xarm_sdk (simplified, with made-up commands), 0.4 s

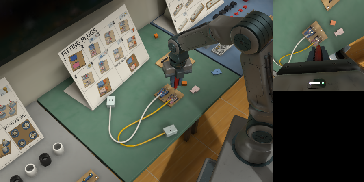R 437 -121 875, 0 0 -100, -77 -63 0, 20. Base. Camera 147 788 1932, 30 -57 -76, -90 -44 -2
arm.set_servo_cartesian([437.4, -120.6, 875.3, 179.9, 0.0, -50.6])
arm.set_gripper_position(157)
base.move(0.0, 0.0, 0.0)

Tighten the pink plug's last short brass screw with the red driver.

arm.set_servo_cartesian([438.0, -120.0, 875.5, 179.9, -0.1, 6.5])
arm.set_gripper_position(114)
